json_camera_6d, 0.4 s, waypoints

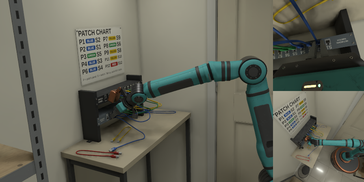R -127 137 1547, -62 56 55, -52 23 -82, 13. Camera 599, -6 -97 -23
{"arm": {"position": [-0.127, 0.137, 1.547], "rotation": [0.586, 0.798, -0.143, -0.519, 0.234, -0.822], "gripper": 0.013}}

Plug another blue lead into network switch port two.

{"arm": {"position": [-0.130, 0.136, 1.549], "rotation": [0.591, 0.792, -0.151, -0.521, 0.232, -0.821], "gripper": 0.000}}
